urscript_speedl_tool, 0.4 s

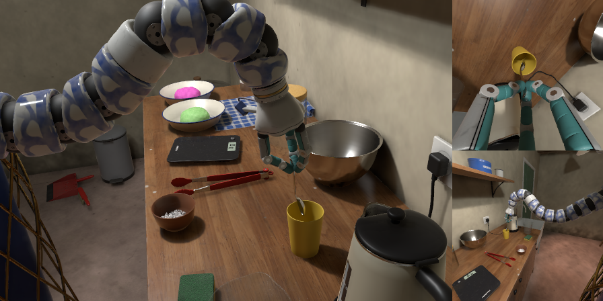R 101 380 661, 27 96 7, 93 -28 25, 0, tips 0 -13 145, 5 0 147, -5 0 147. Camera 594, -3 46 89, 100 8 0

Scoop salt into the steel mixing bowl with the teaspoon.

speedl(in_tool([0.010, 0.002, -0.058, 0.00, -0.01, -0.12]), a=5)
rq_move(241)
set_thumb([0.000, 0.000, 0.000])
set_index([0.000, 0.000, 0.000])
set_middle([0.000, 0.000, 0.000])
